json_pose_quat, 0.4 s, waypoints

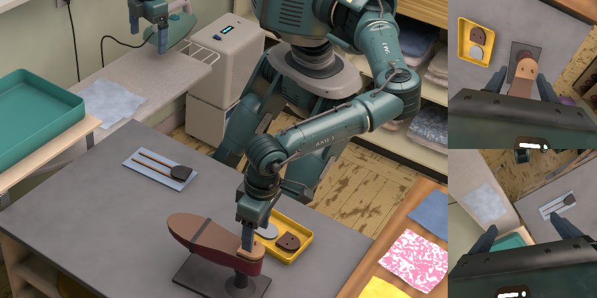R 375 -190 282, 0 0 -100, 0 100 0, 110. L 539 410 179, 0 1 -100, 93 36 0, 62. Camera 1206 1000 1132, -53 -56 -64, -76 65 6
{"right": {"position": [0.375, -0.190, 0.282], "rotation": [0.000, 0.000, -1.000, 0.000], "gripper": 0.110}, "left": {"position": [0.539, 0.410, 0.179], "rotation": [0.003, -0.566, -0.825, -0.002], "gripper": 0.062}}

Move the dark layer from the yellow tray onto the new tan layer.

{"left": {"position": [0.468, 0.394, 0.177], "rotation": [0.005, -0.600, -0.800, 0.000]}}
